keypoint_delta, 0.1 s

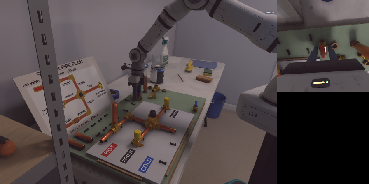R 5 443 950, 0 100 0, 46 0 89, 36. Base. Camera 509, 1 40 91, 100 -3 0

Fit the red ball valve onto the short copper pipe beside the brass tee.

R500500500516500532484500468
